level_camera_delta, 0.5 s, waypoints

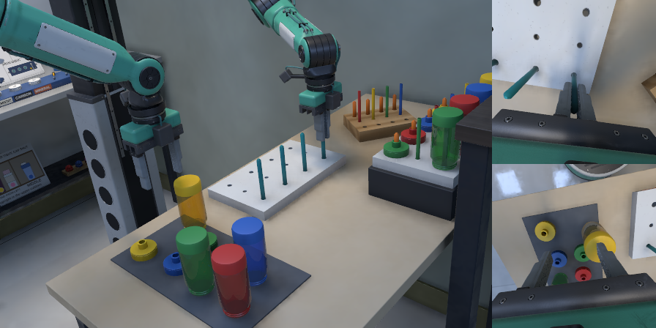R -222 472 905, 0 100 -1, 69 0 73, 70. L 128 538 1154, 0 100 0, 69 0 72, 9. Base. Camera 626, -5 46 89, 99 11 0

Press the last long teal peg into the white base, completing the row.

R500500500 L501511500500500500491 B500500500
